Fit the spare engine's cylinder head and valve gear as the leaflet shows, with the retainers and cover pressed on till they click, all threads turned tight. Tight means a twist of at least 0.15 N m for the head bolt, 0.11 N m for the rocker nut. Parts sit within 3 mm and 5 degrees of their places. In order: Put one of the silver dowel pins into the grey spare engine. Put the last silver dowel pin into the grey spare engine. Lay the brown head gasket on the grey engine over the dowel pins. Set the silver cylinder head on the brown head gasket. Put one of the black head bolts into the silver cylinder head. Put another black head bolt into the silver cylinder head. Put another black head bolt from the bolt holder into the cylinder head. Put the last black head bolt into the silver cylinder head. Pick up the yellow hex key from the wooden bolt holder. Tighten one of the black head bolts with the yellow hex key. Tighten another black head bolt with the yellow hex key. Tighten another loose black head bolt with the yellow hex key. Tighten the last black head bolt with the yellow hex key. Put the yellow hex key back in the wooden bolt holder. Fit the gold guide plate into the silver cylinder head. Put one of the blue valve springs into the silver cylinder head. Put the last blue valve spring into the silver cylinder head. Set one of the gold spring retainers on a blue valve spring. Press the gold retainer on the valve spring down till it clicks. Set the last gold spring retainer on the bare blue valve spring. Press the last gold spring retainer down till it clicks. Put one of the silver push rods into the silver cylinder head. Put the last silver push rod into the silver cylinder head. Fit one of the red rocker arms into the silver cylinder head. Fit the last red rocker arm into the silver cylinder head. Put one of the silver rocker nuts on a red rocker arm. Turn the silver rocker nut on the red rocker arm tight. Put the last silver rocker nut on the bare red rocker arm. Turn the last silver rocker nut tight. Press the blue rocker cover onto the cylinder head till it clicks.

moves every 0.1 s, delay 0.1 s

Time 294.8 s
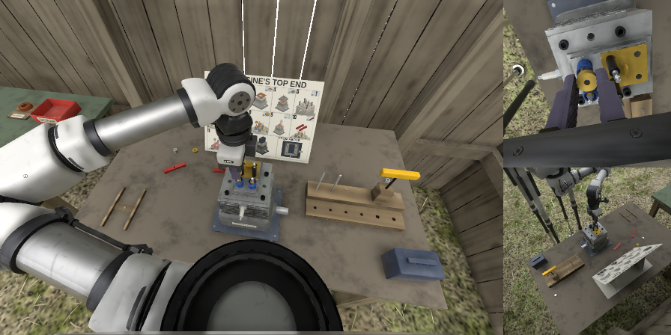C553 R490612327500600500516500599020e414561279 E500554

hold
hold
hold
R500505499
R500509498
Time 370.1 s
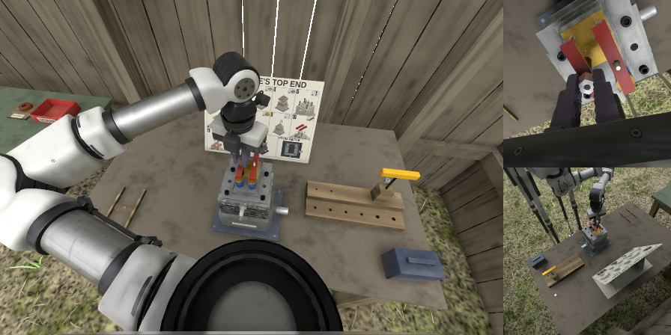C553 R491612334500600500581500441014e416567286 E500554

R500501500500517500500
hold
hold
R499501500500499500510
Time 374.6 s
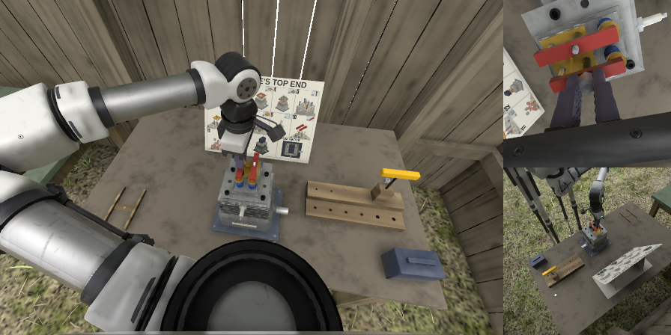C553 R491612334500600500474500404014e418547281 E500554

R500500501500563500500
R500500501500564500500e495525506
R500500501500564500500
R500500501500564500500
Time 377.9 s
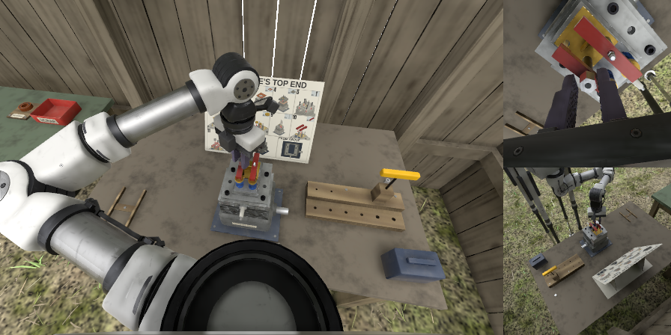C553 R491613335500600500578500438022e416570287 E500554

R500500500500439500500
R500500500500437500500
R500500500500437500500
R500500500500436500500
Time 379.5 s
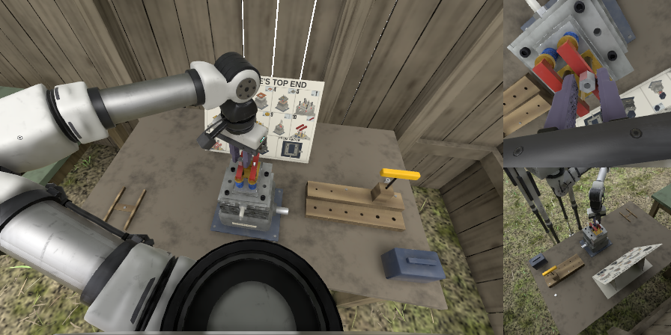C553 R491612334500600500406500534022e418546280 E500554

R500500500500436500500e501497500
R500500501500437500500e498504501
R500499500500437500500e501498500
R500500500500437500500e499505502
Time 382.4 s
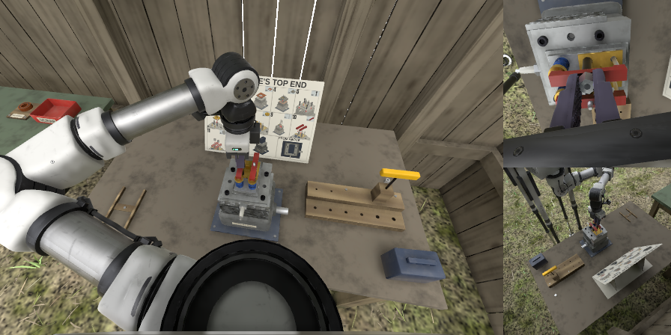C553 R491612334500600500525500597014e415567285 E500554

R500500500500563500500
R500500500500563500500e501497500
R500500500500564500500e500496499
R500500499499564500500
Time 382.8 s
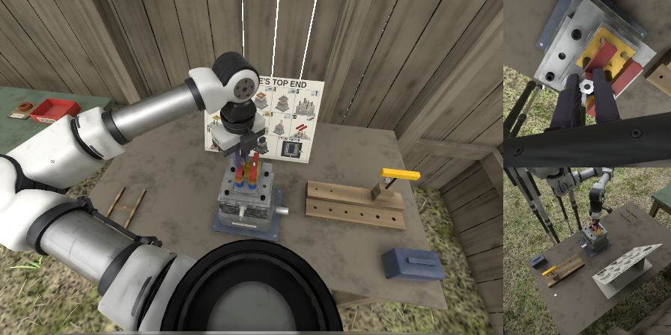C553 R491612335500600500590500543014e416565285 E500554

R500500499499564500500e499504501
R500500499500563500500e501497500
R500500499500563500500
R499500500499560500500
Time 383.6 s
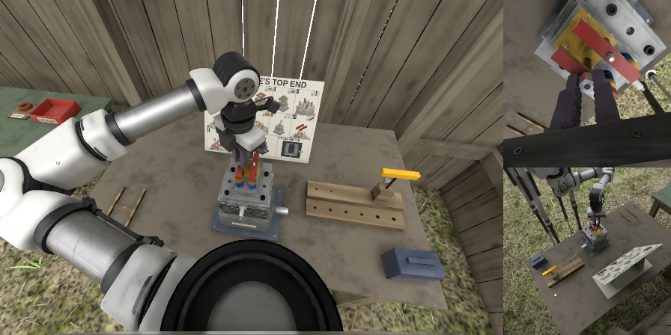C553 R491612335500600500571500430014e416568286 E500554

R499500500500499500510
R499500500500499500508
hold
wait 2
R500500500500500500500
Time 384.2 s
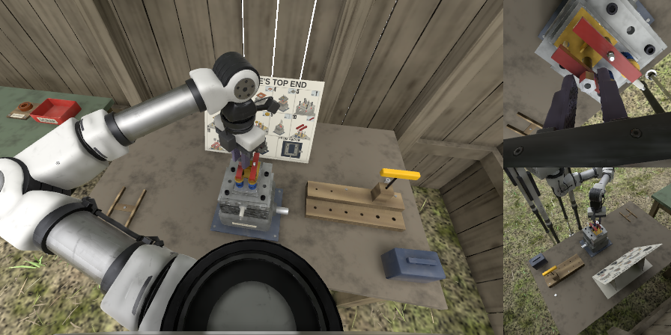C553 R491612335500600500571500430022e416568286 E500554

R500500500500496500500
R500500500500476500500
R500500500500453500500
R500500500500440500500
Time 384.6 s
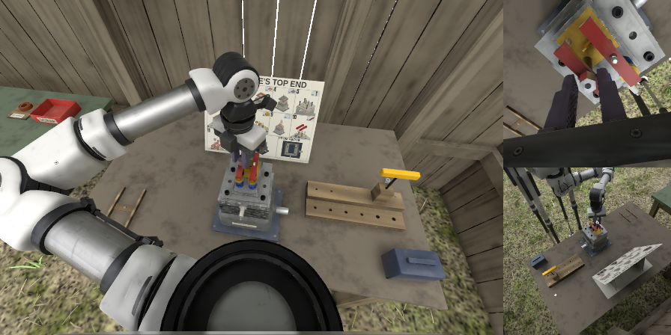C553 R491612335500600500589500455022e416566286 E500554

R501500500500437500500
R501500500500436500500
R500499500500436500500
R500499500500437500500e502476493
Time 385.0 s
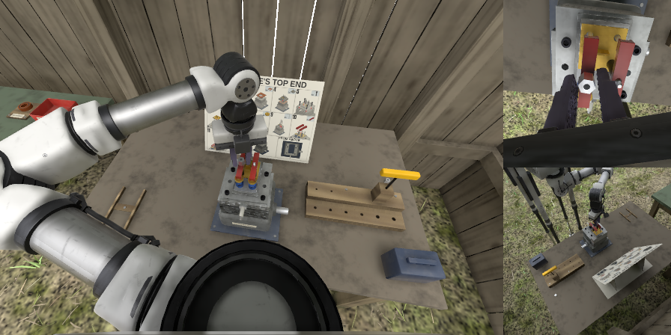C553 R491612335500600500592500539022e416559284 E500554

R500500500500437500500
R500500500500436500500
R500500500500436499500
R500500500500437500500
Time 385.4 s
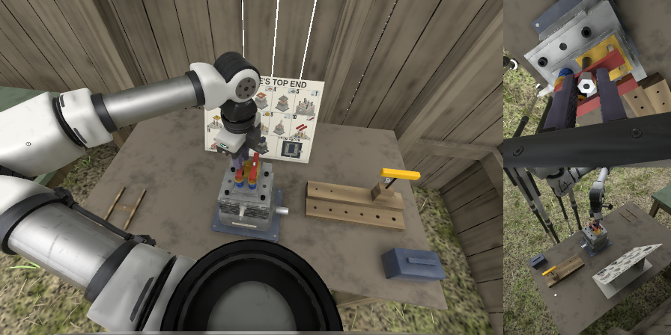C553 R491612334500600500529500596022e417549281 E500554

R500500500500437500500e502492498
R501499500500436500500e501496499
R500500500500436500500e499503500
R500500500500437500500e500499500
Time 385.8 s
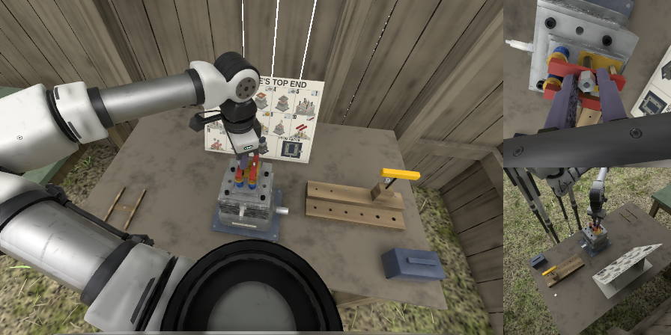C553 R491612334500600500445500584022e418546280 E500554

R500500500500437500500e500498499
R500500500500437500500e500500500
R500500500500436500500e501496499
R500500500500436500500e500502501
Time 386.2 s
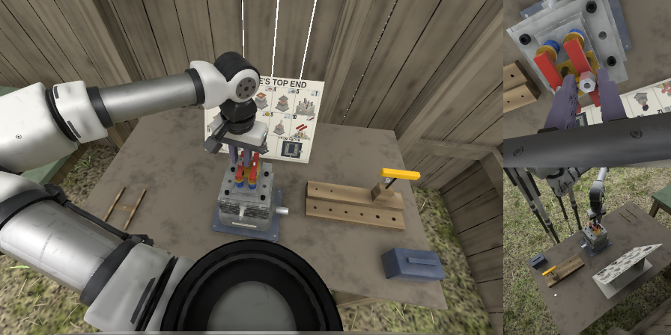C553 R491612335500600500401500513022e418546280 E500554

R500500500500436501500e501498501
R500500500500437500500e499506502
R500499500500437500500e501498500
R500500500500437500500e499503501
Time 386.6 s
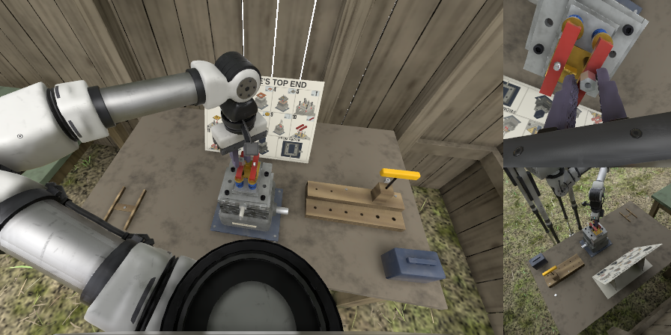C553 R491612335500600500427500432022e418546281 E500554

R500500500500440501478e501500502
R500500500500460500500
R500500500500483500500
hold
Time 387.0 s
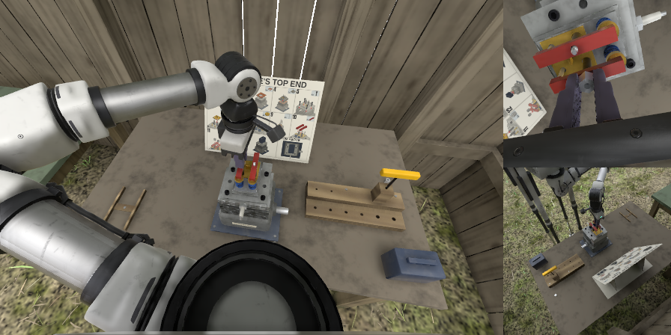C553 R491612334500600500475500403014e418546281 E500554

R500500501500504500500
R500500501500525500500
R500500501500548500500
R500500501500562500500
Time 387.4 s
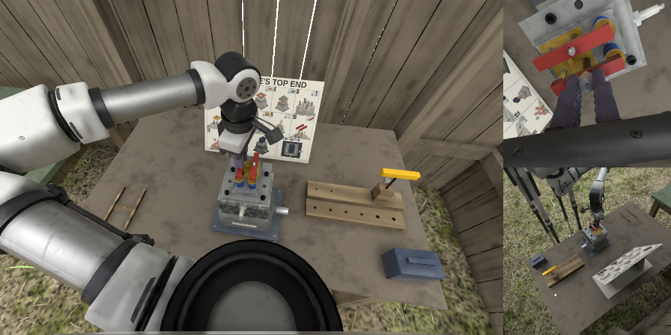C553 R491612334500600500447500415014e418549282 E500554

R500500501500565500500
R500500501500565500500
R500500501500565500500e497523506
R500500501500565500500
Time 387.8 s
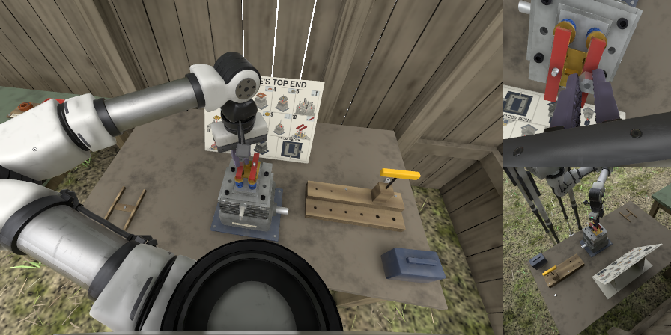C553 R491612334500600500401500487014e416557283 E500554

R500500500500566500500
R500500500500566500500
R500500500500565500500
R500500500500564500500e500508502
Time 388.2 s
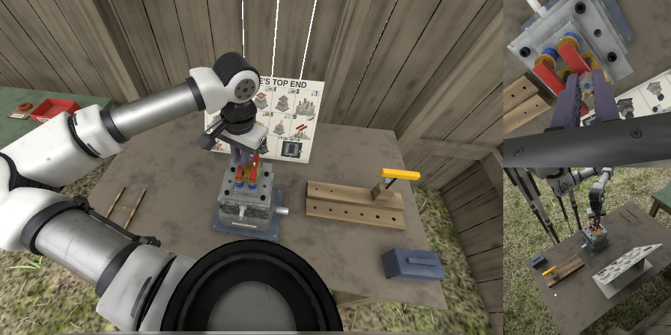C553 R491612334500600501428500569014e416565285 E500554

R500500500500565500500e500501500
R500500500500565500500
R500500500499564500500e499501500
R500500500499564500500e500497500
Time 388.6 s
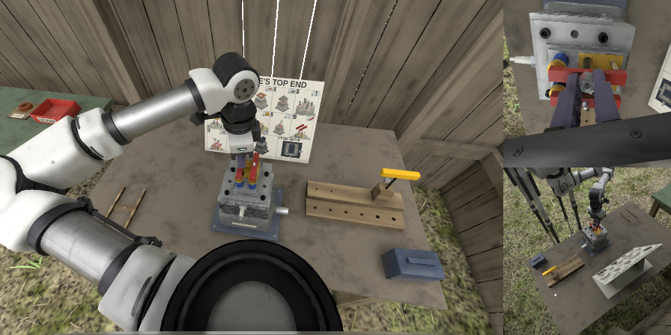C553 R491612334500600500508500600014e416566285 E500554

R500500500500565500500
R500500500500565500500e500496499
R500500500500561500500e500495499
R500500500499540500500
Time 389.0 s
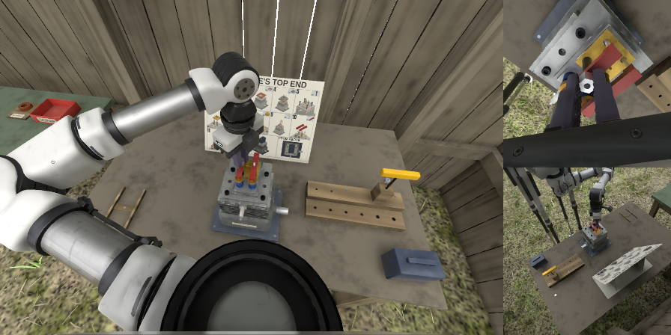C553 R491612335500600500581500559014e416565285 E500554

hold
R500500500500504500500
hold
hold
R500500500500501500510
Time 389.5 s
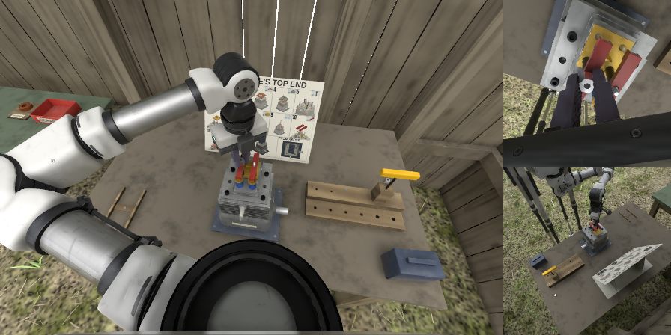C553 R491612335500600500589500546014e416565285 E500554

R500500500500501500508
hold
hold
R500496499
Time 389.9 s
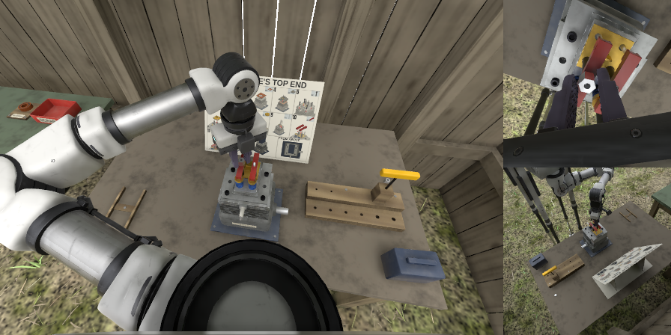C553 R491612335500600500589500546022e416566285 E500554

R500489499
R500480500500498500510
R500474500500493500500
R505476502500486500500
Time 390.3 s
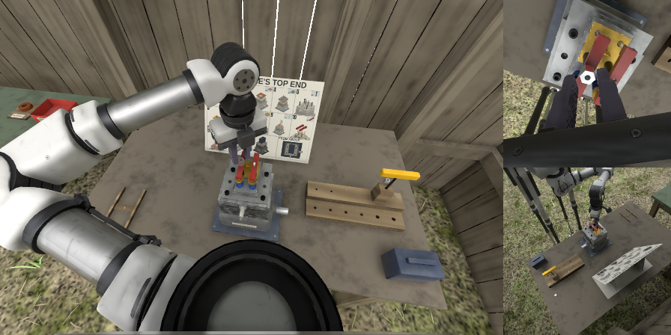C553 R491607334500600500588500547022e416563285 E500554

R512483505500479500500
R525490512500469500500
R538495518500457500500
R550497524500446500500
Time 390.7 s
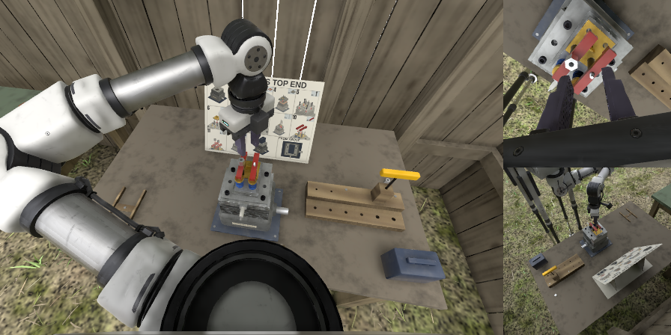C553 R500601339500600500560500580032e422552293 E500554

R557498526500440500500
R560499528500438500500
R560499528500438500500e552479541
R561501528501439500500e550505546
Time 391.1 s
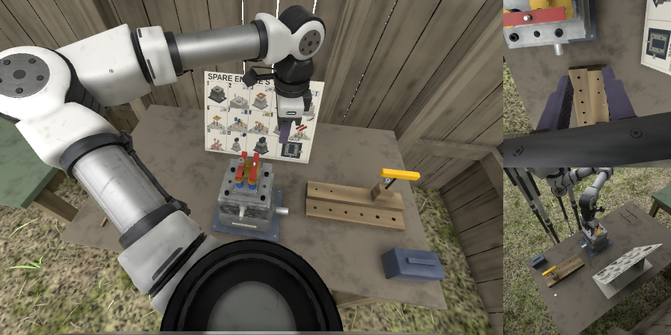C553 R522600350500600499482501598032e441540310 E500554

R563505526501440500500e551524549
R565511524500444500500e554520543
R566518521500451500500e559509534
R566525516501460500500
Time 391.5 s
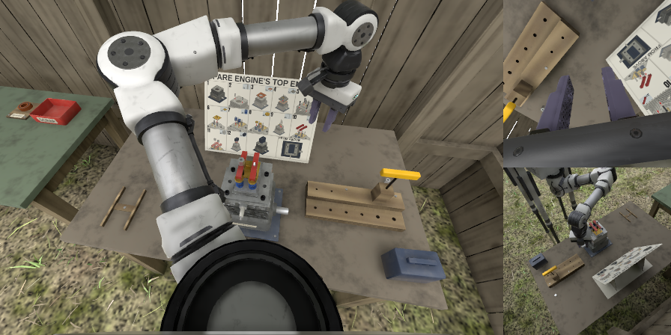C553 R544602358500600499423500564032e457545324 E500554

R564532511501469500500
R561538507501479499500
R559543503500487499500
R556547499500494500500
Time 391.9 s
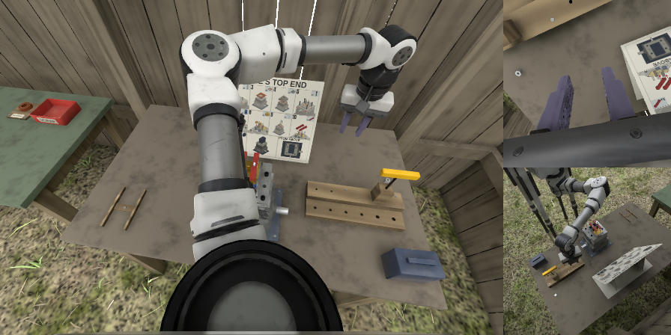C553 R572617363500600500404500529032e486551336 E500554

R555549497
R554550497
R553550496501500499500
R553550496
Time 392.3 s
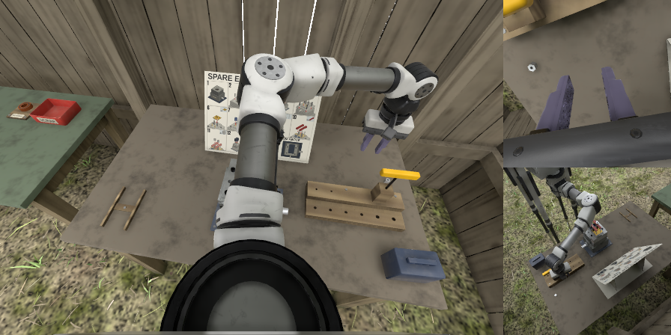C553 R594636362500600500404500527032e508563338 E500554

R553550496
R552549496
R548546496500500500500
R539539497
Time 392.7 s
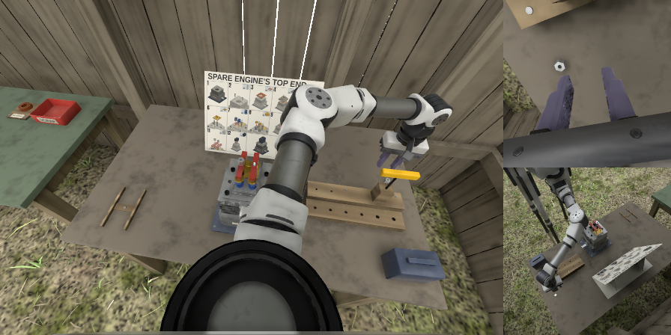C553 R612653360500600500404500527032e525572336 E500554

R527528498
R515517499
hold
hold
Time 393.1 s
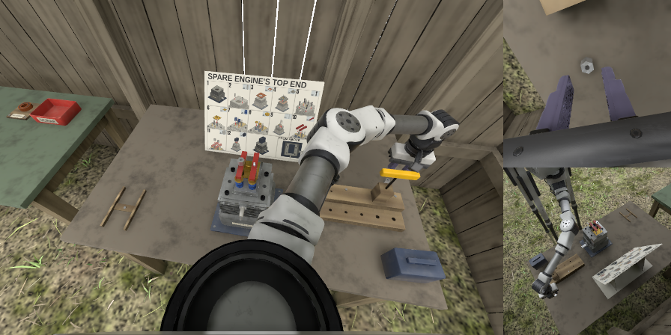C553 R622663360500600500404500526032e540582329 E500554

R500500500
hold
R500501500
R500505500500501500500
R500510501
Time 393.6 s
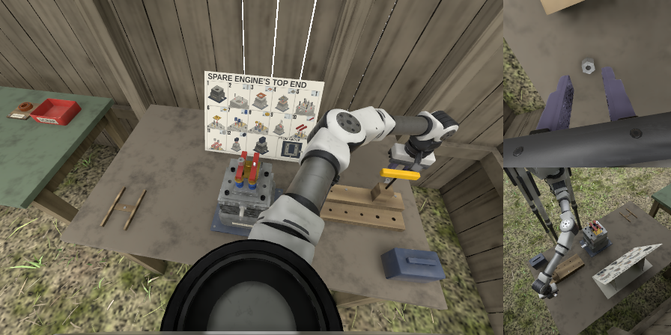C553 R622663360500600500404500527032e540582329 E500554

R500519501500501500500
R499526501
R499526500
R500518501
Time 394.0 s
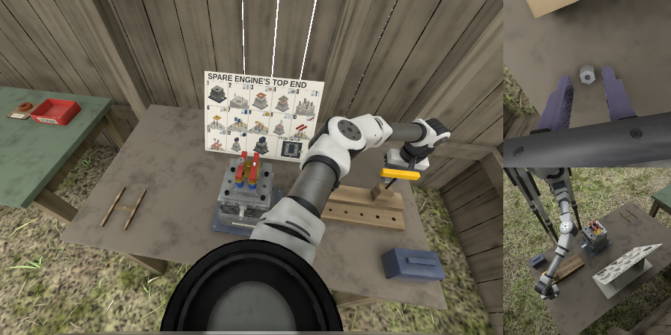C553 R622672360500600500404500528032e541587328 E500554

R500509500
hold
hold
R500500500500500500468
hold
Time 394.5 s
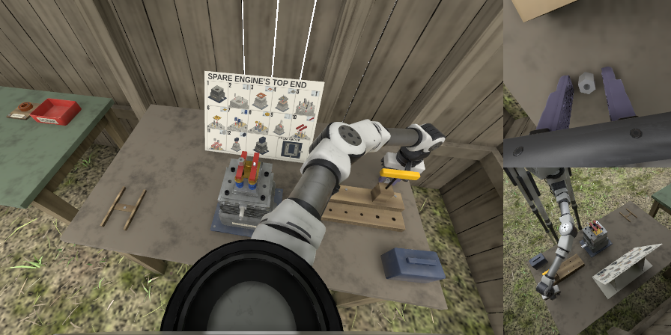C553 R622674360500600500404500528032e542589327 E500554

hold
hold
hold
hold
hold
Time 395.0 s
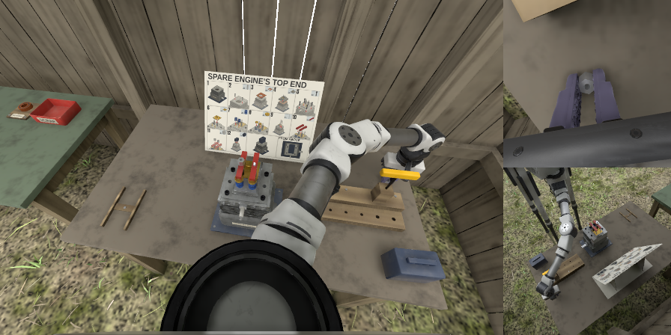C553 R622674360500600500404500528014e542589327 E500554

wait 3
R500494500
R499487500
R492481501500497500500
R481479502500492500500
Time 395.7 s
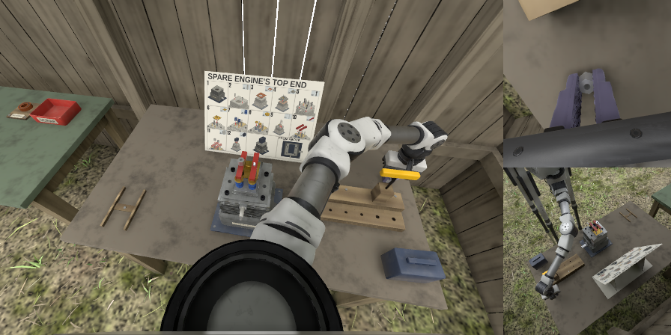C553 R622671360500600500404500528014e541587328 E500554

R464476504500485500500
R451472504499480500500
R441470504499476500500
R438470504499474501500
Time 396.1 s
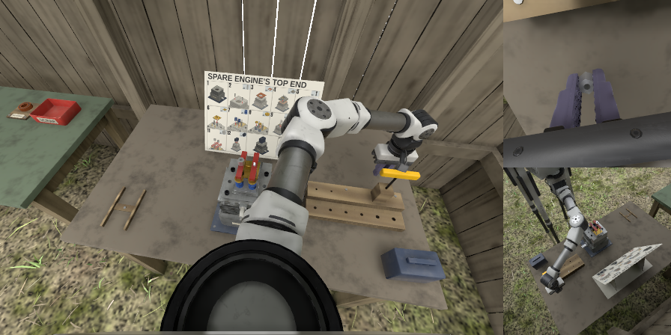C553 R607661361501600500400501506014e526579335 E500554

R437470504500473501500
R437469504499473501500
R436469502499473500500
R436469499499473501500
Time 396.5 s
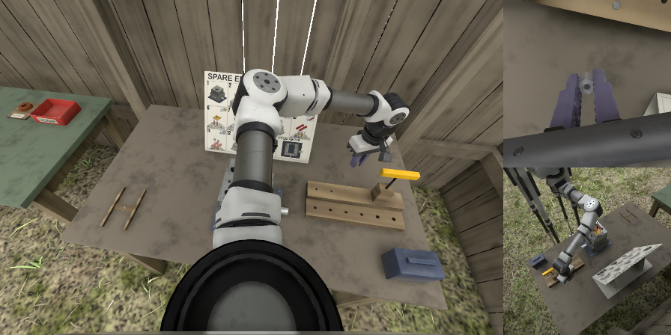C553 R579648362501600500406501466014e494564339 E500554

R437469495500473501500
R438468491500473501500e440472483
R438469488499473500500
R439469484499472500500
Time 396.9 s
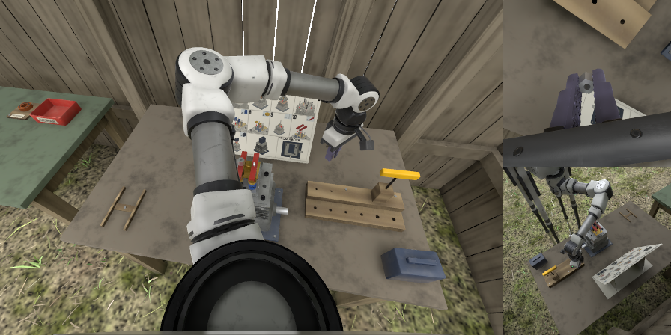C553 R554635359500600501425501434014e470553333 E500554

R440469480499472500500e441482469
R442469476499473501500e441487465
R443470474499473501500e444493462
R443470472499473501500e444496457
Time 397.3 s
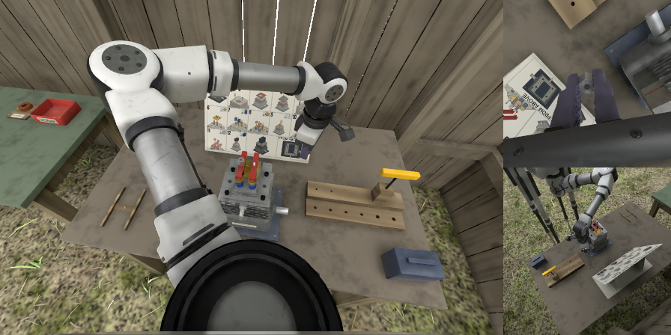C553 R531623350500600500455500411014e447546319 E500554

R443470471500473500500e449493451
R444470471500474500500e454486444
R448472474499476500500e462483443
R455475477499479500500e470487448
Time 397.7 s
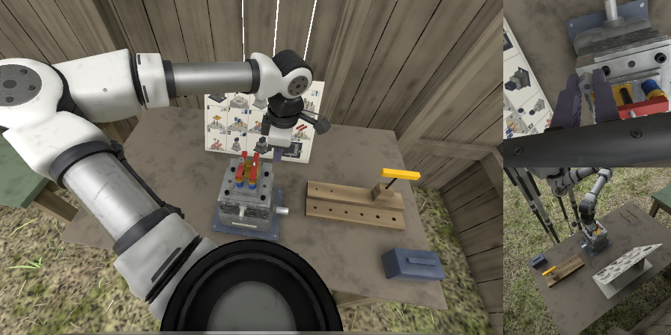C553 R509611338500600501489501401014e429542297 E500554

R468482484499485500500
R480489490500490501500
R490495495
hold
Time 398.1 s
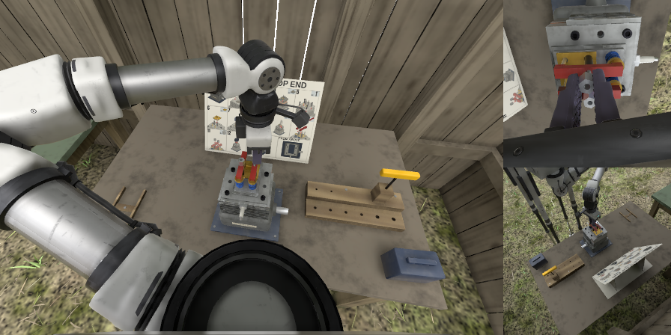C553 R500607333500600500504500400014e423539285 E500554

hold
hold
R500504501
R500509501
R499511501
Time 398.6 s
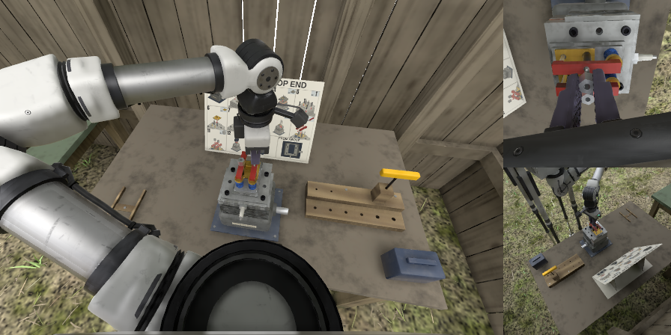C553 R499607333500600500504500400014e423540286 E500554

R499511500
R500509500
R501508500
R500505500
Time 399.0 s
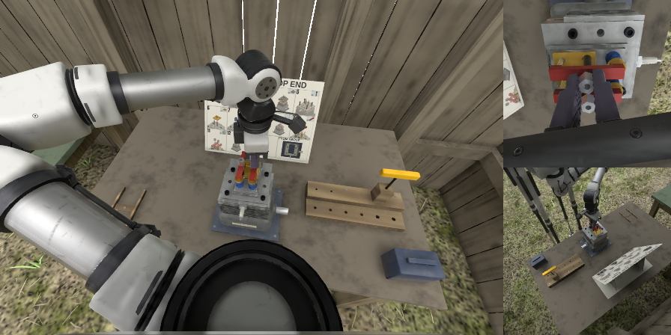C553 R499612333500600500504500400014e423541286 E500554

hold
hold
R500502501500524499500
R500502501500548499500
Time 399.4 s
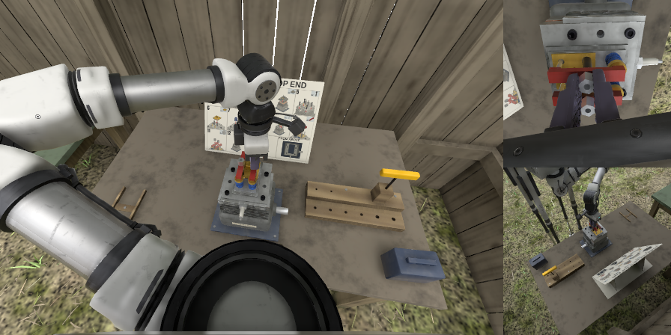C553 R499612333500600500495500400014e422542287 E500554

R500502501500562499500e493527506
R500502501500563499500
R500502501500563499500
R500502501500564499500
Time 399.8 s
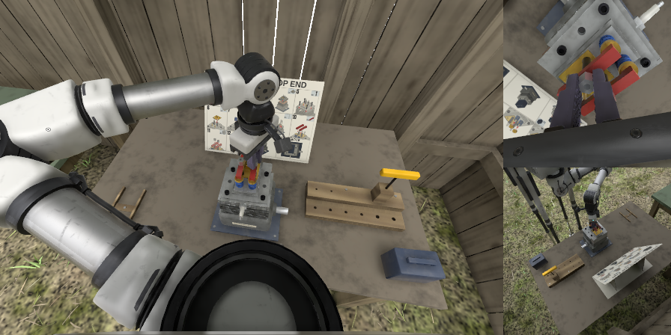C553 R499612333500600500422500438014e420551289 E500554

R500502501500564499500e496527506
R500502501500564499500
R500502501500564499500
R500502501500564499500
